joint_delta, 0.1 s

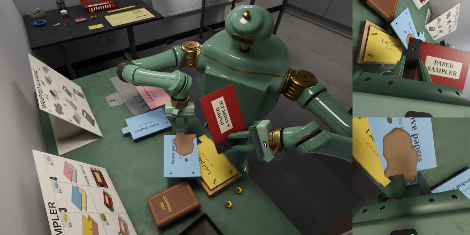R joints 101 41 -73 130 -134 116 17, 440 -118 100, 22 14 -96, 52 -85 0, 33. L joints 96 54 -60 112 -81 77 17, 483 105 219, 3 -81 -58, -32 -56 76, 31. Torso joints 213. Base. Camera 926 138 773, -59 -33 -74, -49 87 0

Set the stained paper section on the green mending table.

R506482489471465522568467 L499500501500501499500469 B500500500
